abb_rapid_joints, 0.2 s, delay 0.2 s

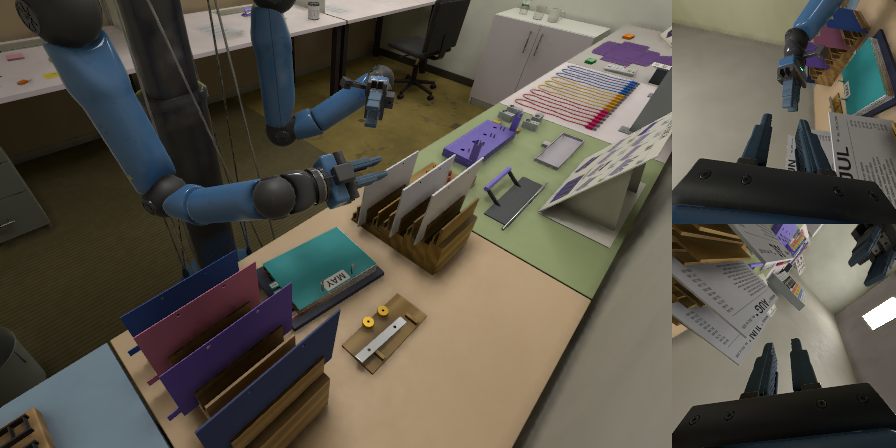R joints -19 10 108 72 -63 -20, 509 130 247, 24 97 -3, -78 21 59, 21. L joints 54 -6 130 101 -106 35, 374 263 271, 57 -82 0, 0 0 -100, 32. Torso joints 675. Base. Camera 869 -364 656, -50 53 -68, 70 72 5
T_ROB_R: MoveAbsJ [-19.0,10.1,107.9,71.5,-62.5,-20.4], vmax, fine, tool0;
T_ROB_R: g_MoveTo 20.5;
T_ROB_L: MoveAbsJ [54.1,-5.8,129.9,100.9,-105.8,35.3], vmax, fine, tool0;
T_ROB_L: g_MoveTo 31.8;
Set_torso [674.6];
Set_base [0.0,0.0,0.0];

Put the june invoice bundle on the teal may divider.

T_ROB_R: MoveAbsJ [-15.6,22.1,93.6,74.3,-73.6,-39.2], vmax, fine, tool0;
Set_base [0.0,0.1,0.0];
